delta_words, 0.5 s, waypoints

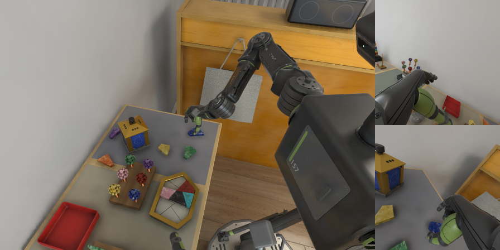R 34 696 668, -24 97 -5, -46 -7 88, 39, tips 15 10 124, 15 84 125, 7 44 74, -10 41 66, -21 39 59. L -58 410 101, -56 55 63, 82 24 52, 96, tips 15 12 123, 21 -106 124, 4 -106 125, -13 -107 122, -28 -104 102. Base. Camera 755, 2 72 70, 100 -3 0

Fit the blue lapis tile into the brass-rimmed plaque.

R right 26 down 14 away 13 tipnear 4 cw 3 tipleft 2 open 1t500500500i500500500m500500500r500500500l500500500 L right 0 tipaway 0 B500500500
